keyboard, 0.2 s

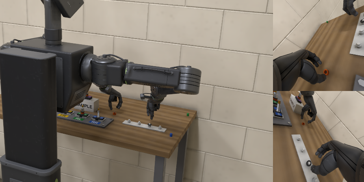R 104 642 1575, 0 100 0, -15 0 99, 31, tips 13 17 104, 20 61 105, 5 61 105, -8 34 56, -18 33 50. L -78 665 1722, 0 100 0, -78 0 -62, 30, tips 13 -18 105, 20 -60 105, 5 -60 105, -9 -34 55, -18 -33 50. Base. Camera 1567, 2 31 95, 100 -5 0

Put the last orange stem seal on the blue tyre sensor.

L> f14 x1
